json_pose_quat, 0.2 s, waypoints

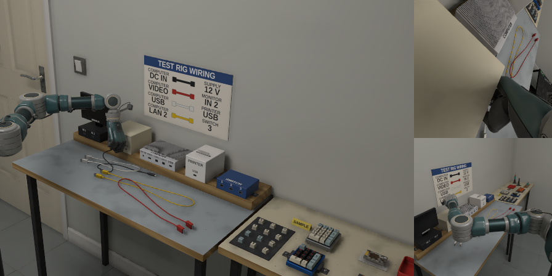R 233 -627 55, 36 26 -90, -89 -18 -41, 0, tips 15 42 106, 19 55 109, 7 45 62, -10 43 56, -22 42 51. Base. Camera -1449 115 903, 74 -55 -39, -58 -81 5
{"arm": {"position": [0.233, -0.627, 0.055], "rotation": [0.218, -0.767, 0.601, -0.061], "gripper": 0.000, "thumb": [0.015, 0.042, 0.106], "index": [0.019, 0.055, 0.109], "middle": [0.007, 0.045, 0.062], "ring": [-0.010, 0.043, 0.056], "little": [-0.022, 0.042, 0.051]}, "base": [0.000, 0.000, 0.000]}

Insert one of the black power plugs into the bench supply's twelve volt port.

{"arm": {"position": [0.233, -0.630, 0.055], "rotation": [0.217, -0.769, 0.598, -0.062], "gripper": 0.001, "thumb": [0.023, 0.070, 0.079], "index": [0.027, 0.025, 0.080], "ring": [-0.010, 0.044, 0.055], "little": [-0.021, 0.042, 0.051]}}
